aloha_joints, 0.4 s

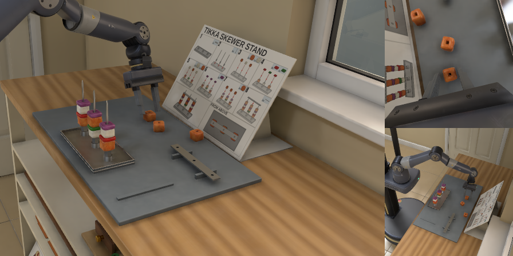R joints -14 68 42 -24 77 -72, 678 68 47, 2 -40 -91, -100 -6 1, 44. Torso joints 532. Base. Camera 56 -1072 585, 51 75 -42, 84 -54 6
[-0.251, 1.180, 0.734, -0.419, 1.336, -1.261, 0.40, 0.532, 0.000, 0.000, 0.000]

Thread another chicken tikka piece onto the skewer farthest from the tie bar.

[-0.251, 1.192, 0.735, -0.421, 1.326, -1.257, 0.40, 0.532, 0.000, 0.000, 0.000]
